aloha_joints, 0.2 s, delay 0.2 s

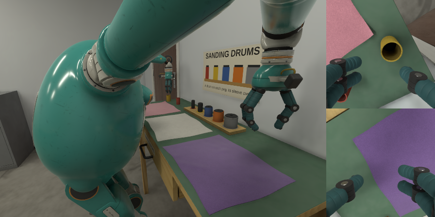R joints 111 102 -91 117 -74 84 61, 394 -379 1000, -1 0 -100, -91 42 1, 44, tips 0 -31 145, 12 30 147, -12 30 147. L joints 93 95 -83 88 -76 79 67, 472 491 952, 2 -1 -100, 58 82 0, 49, tips 0 34 145, 12 -32 146, -12 -33 147. Torso joints 452. Base. Camera 28 -640 1160, 31 91 -28, 94 -33 -5
[1.615, 1.660, -1.456, 1.539, -1.323, 1.380, 1.175, 0.39, 0.000, 0.034, 0.145, 0.012, -0.032, 0.146, -0.012, -0.033, 0.147, 1.929, 1.775, -1.596, 2.035, -1.292, 1.463, 1.066, 0.35, 0.000, -0.031, 0.145, 0.012, 0.030, 0.147, -0.012, 0.030, 0.147, 0.452, 0.000, 0.000, 0.000]

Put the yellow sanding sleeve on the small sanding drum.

[1.527, 1.644, -1.480, 1.485, -1.328, 1.287, 1.123, 0.39, 0.000, 0.033, 0.145, 0.012, -0.032, 0.146, -0.012, -0.033, 0.147, 1.929, 1.775, -1.596, 2.036, -1.292, 1.463, 1.066, 0.35, 0.000, -0.031, 0.145, 0.012, 0.030, 0.146, -0.012, 0.030, 0.147, 0.452, 0.000, 0.000, 0.000]
